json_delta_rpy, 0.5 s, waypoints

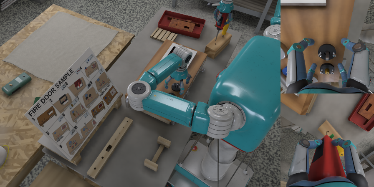R 351 -400 247, -1 1 -100, -4 -100 -1, 35, tips 0 -26 122, 23 0 122, 0 23 122, -25 0 122. L 339 48 139, 1 0 -100, -60 -80 0, 94, tips 0 53 123, 50 0 123, 0 -54 123, -54 0 123. Base. Camera -47 843 1229, 37 -47 -80, -79 -61 -1

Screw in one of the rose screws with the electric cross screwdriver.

{"right": {"position": {"x": 12.2, "y": 103.5, "z": 52.6}, "rotation": {"roll": 0.0, "pitch": 0.0, "yaw": 13.3}, "grip": 0.16, "thumb": {"thumb_x": 0.0, "thumb_y": 31.8, "thumb_z": -20.9}, "index": {"index_x": -43.0, "index_y": 2.0, "index_z": -35.0}, "middle": {"middle_x": 1.0, "middle_y": -41.1, "middle_z": -31.1}, "ring": {"ring_x": 43.0, "ring_y": 2.0, "ring_z": -34.0}}, "left": {"position": {"x": 31.5, "y": 36.5, "z": 71.7}, "rotation": {"roll": 0.0, "pitch": -0.1, "yaw": 0.0}, "grip": 1.00, "thumb": {"thumb_x": 0.0, "thumb_y": 19.0, "thumb_z": 1.0}, "index": {"index_x": 22.0, "index_y": 0.0, "index_z": 0.0}, "middle": {"middle_x": 0.0, "middle_y": -19.0, "middle_z": 0.0}, "ring": {"ring_x": -18.2, "ring_y": 0.0, "ring_z": -0.3}}, "base": {"forward": 0.0, "left": 0.1, "turn_left": -0.1}}
